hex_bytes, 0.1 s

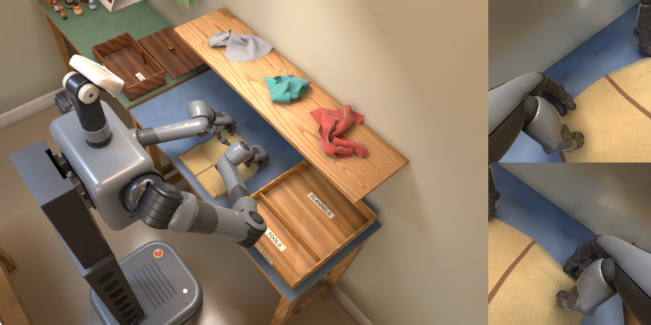R 105 1401 973, -3 100 7, 79 -2 62, 32, tips 18 25 123, 26 72 124, 6 74 124, -15 72 121. L -7 1402 1109, 8 100 -5, -79 3 -61, 37, tips 16 -20 124, 26 -73 125, 6 -74 124, -15 -74 121. Base. Camera 2259, 4 82 57, 100 -5 0

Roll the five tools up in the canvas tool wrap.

8037F4804800800800B507F27AB82280382380D80081080C800800800801816800800800800A3780080080080280C8018007F48067FF819801800800800
